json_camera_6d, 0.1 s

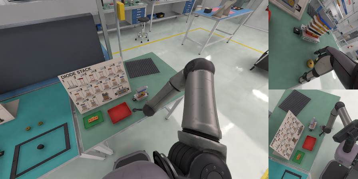R 94 143 721, 0 61 79, 27 -76 59, 61, tips 12 -10 103, 12 89 104, 6 37 63, -9 34 55. Base. Head -18 52. Camera 671, 0 -61 -79
{"arm": {"position": [0.094, 0.143, 0.721], "rotation": [-0.963, -0.214, 0.163, 0.269, -0.759, 0.593], "gripper": 0.061, "thumb": [0.012, -0.010, 0.103], "index": [0.012, 0.089, 0.104], "middle": [0.006, 0.037, 0.063], "ring": [-0.009, 0.034, 0.055]}, "base": [0.000, 0.000, 0.000], "head": [-0.315, 0.908]}

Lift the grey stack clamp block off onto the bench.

{"arm": {"position": [0.094, 0.140, 0.718], "rotation": [-0.963, -0.214, 0.163, 0.269, -0.759, 0.593], "gripper": 0.061, "thumb": [0.012, -0.010, 0.103], "index": [0.012, 0.089, 0.104], "middle": [0.006, 0.037, 0.063], "ring": [-0.009, 0.034, 0.055]}, "base": [0.000, 0.000, 0.000], "head": [-0.314, 0.905]}
